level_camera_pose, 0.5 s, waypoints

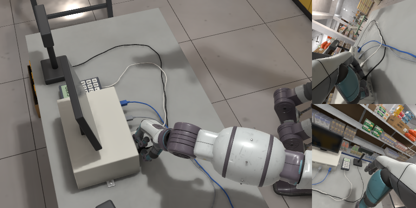R 42 783 1144, 0 100 0, -100 0 9, 119, tips 21 -14 152, 30 130 154, 6 130 155. L -60 1102 748, -48 88 -8, 37 12 -92, 0, tips 25 -44 132, 27 -71 136, 9 -56 79. Camera 1152, -1 76 65, 100 1 0
R510696536500600500400500509119t500500500i500500500m500500500 L485776437452588492537512408000t500500500i500500500m500500500

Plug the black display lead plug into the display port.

L483776436453588492537512408000t501486493i502514492m500501500
